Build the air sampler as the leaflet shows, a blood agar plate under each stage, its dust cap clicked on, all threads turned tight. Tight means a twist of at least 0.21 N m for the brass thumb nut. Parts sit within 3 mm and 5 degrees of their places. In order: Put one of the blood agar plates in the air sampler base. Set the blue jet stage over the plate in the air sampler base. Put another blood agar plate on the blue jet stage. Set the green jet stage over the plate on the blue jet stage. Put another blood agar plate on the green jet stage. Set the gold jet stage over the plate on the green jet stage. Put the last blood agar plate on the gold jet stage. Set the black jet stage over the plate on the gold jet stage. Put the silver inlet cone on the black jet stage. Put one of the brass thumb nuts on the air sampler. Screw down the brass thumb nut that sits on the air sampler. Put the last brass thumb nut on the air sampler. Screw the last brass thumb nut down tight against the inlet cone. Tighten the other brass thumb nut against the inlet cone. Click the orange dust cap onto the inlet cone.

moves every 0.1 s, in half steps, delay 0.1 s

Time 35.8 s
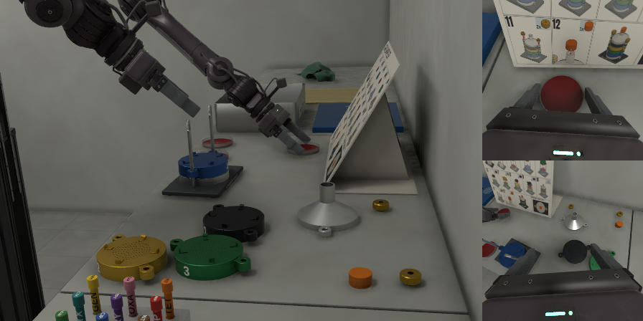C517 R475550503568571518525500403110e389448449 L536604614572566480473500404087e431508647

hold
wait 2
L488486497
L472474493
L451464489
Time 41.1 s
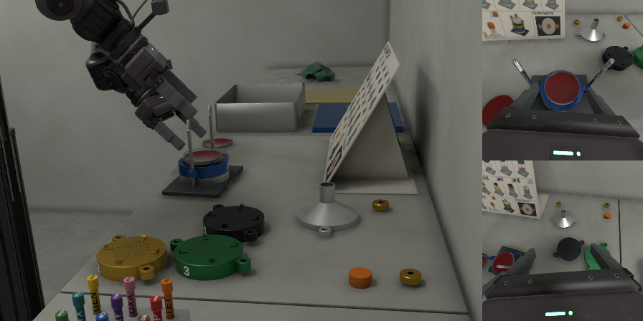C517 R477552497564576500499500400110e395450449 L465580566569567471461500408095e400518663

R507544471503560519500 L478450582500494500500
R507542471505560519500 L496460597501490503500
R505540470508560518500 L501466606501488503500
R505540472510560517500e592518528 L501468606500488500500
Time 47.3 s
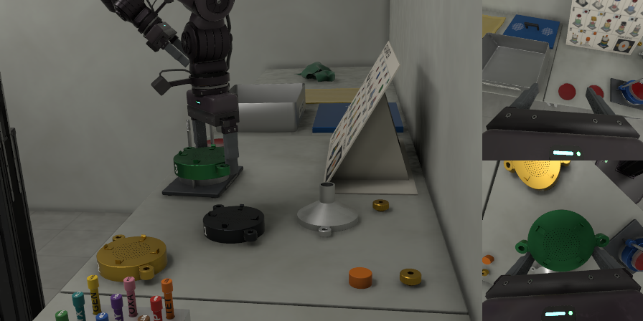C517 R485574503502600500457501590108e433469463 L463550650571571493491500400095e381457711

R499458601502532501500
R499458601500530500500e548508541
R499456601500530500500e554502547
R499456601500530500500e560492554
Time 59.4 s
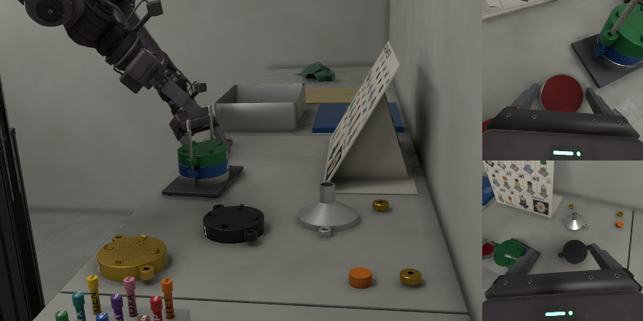C517 R475550503568571518526500403110e384452450 L476605604547575453429500430094e407504683

L497498501
L497498501500500500497
hold
L497500501500500500497
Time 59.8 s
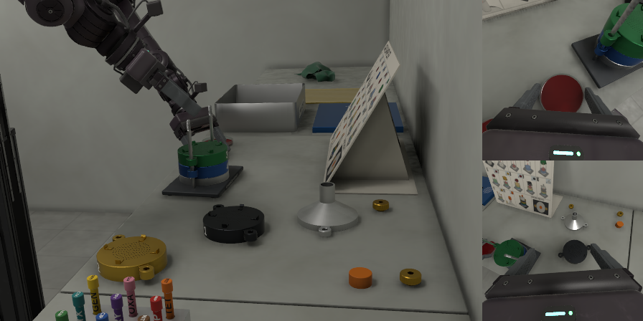C517 R475550503568571518526500403110e384452450 L476605604547575453429500430088e407504683

hold
hold
hold
L496484499
L492466493500496500500
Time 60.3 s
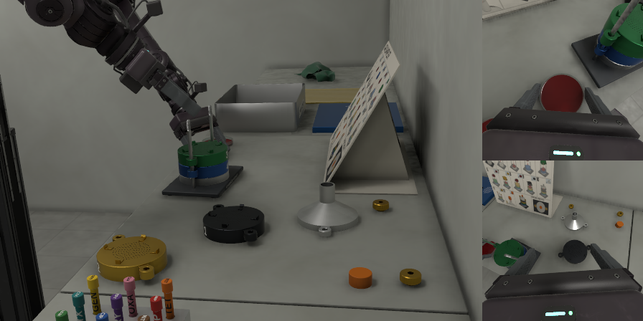C517 R475550503568571518526500403110e384452450 L476604604547575453429500430087e407504684

L482446480500490500500
L468434466500486500500
L459428456500482500500
L453430445498480499500
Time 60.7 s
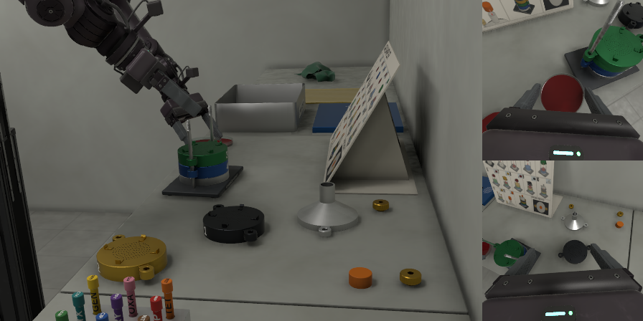C517 R475550503568571518526500403110e384452450 L470590597551575458436500423087e403502687

L452436436498480499500
L457442429500478500500
L464454421500478500500
L470466417500480500500
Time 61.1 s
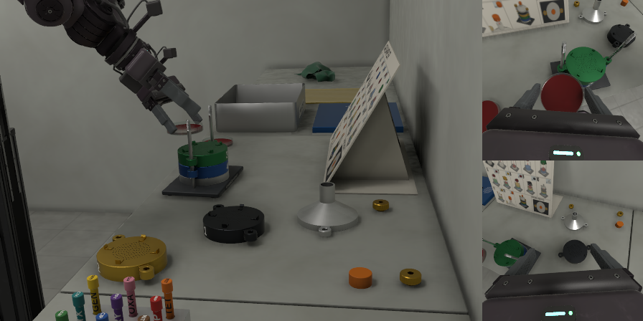C517 R475550503568571518526500403110e384452450 L461578582557575466450499414087e401508680

L480476425501482498500
L486488438501486498500
L493494458500490500500
L495496474500494500500
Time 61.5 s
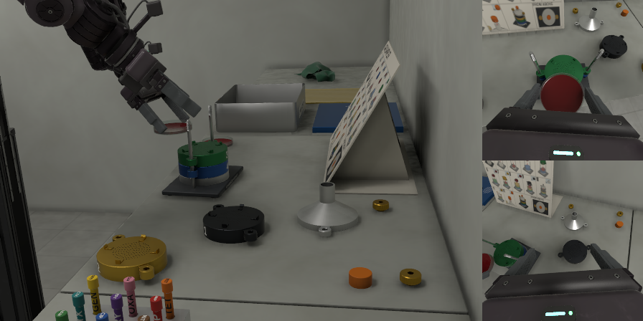C517 R475550502568571518526500403110e385452450 L458575568560575473459500409087e405516666

L498498488
hold
hold
hold
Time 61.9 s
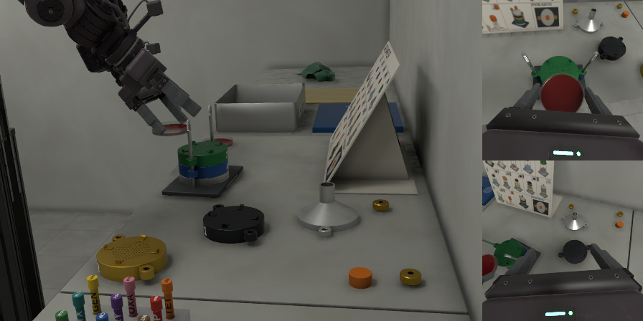C517 R475550503568571518526500403110e385452450 L458575566561575474460500408087e406517664

hold
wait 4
L512502498
L526506493
L545508490498500499500
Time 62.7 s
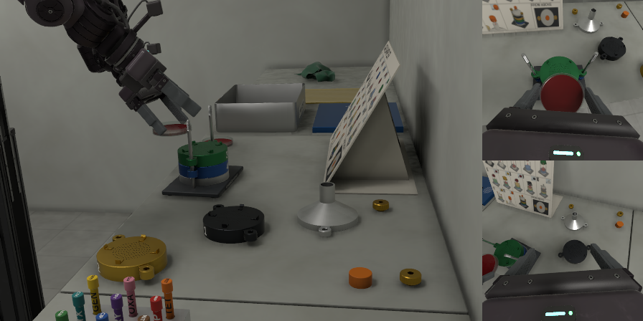C517 R475550503568571518526500403110e385452450 L460575566561575474460500408087e406517663

L557512486
L557516486
L548518487
L528520494
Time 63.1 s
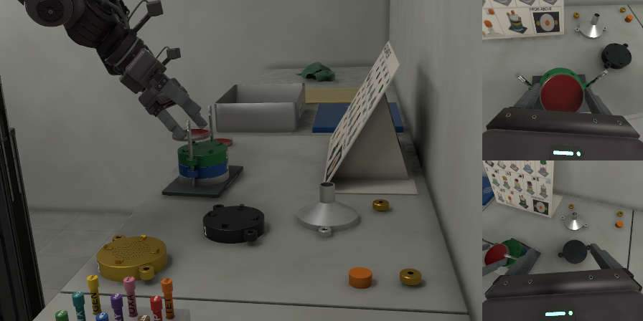C517 R475550503568571518526500403110e385452450 L471578562561575473460500408087e407518659

L509520499e495506485
L499516502
L497512501500500500508
L497508501
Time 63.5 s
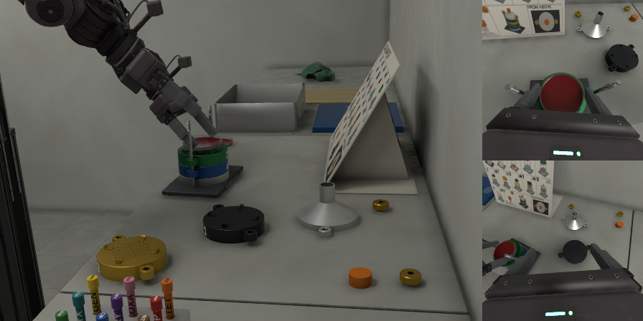C517 R475550503568571518526500403110e384452450 L475583561561575473460500408087e407519656

hold
hold
hold
hold
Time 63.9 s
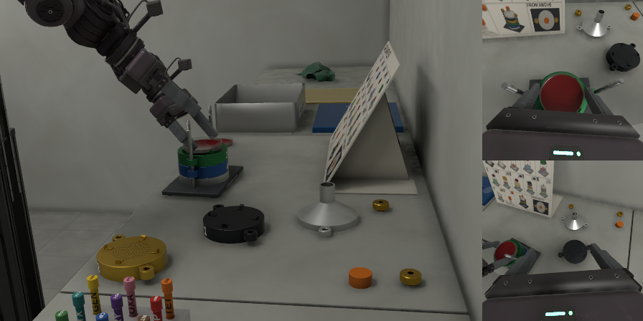C517 R475550503568571518526500403110e385452450 L475584561561575473460500408095e407519655

hold
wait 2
R488500491499500504500 L491484505
R477504478498498510500e480486501 L480468512
R463522462495494517500e493474502 L458454520e497494512
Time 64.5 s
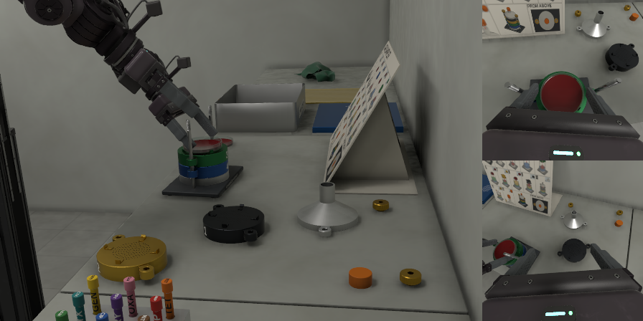C517 R473551500565574518526500404110e382451450 L473581562561575473460500408095e407518658

R455544450492490525500e513474499 L441446530e490490546
R450562441491490529500e522486498 L447444548498500499500e491484561
R449570439489490532500e525500497 L470444564498498499500e489474565
R449574439487490532500 L504454581500496500500e481468570
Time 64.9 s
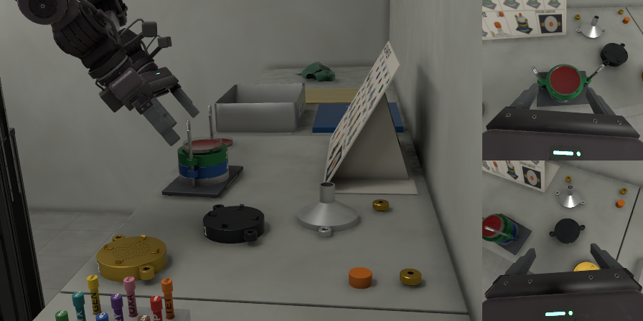C517 R463563488547587517533500406110e385447450 L463569572561574473461499408095e404514670

R449574439487490532500 L530468593501496498500e471462573
R447574438487488533500 L538476599501496498500
R447574438486488531500 L537476601498494499500
R448572441486490531500 L528476604498492499500
